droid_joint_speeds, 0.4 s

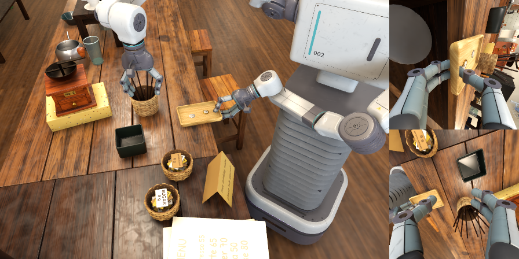R joints -28 118 27 84 -66 80 -115, 549 -475 1029, 0 0 -100, 53 -85 0, 66, tips 0 -43 146, 12 40 147, -12 40 147. L joints 58 -15 -119 90 -12 -69 -86, 297 -352 805, 59 -62 -51, 35 -37 86, 6, tips 0 11 141, 12 -12 144, -12 -12 144. Torso joints 233. Camera 1017 95 1592, -54 -43 -72, -59 81 -4

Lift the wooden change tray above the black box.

[-0.02, 0.01, 0.01, -0.01, 0.01, 0.00, -0.09, 0.48, 0.000, 0.000, 0.000, 0.000, 0.000, 0.000, 0.000, 0.000, 0.000, -0.09, 0.06, 0.00, 0.01, -0.20, -0.05, 0.04, 0.94, 0.000, 0.008, 0.005, 0.000, -0.005, 0.003, 0.000, -0.005, 0.003, 0.000]
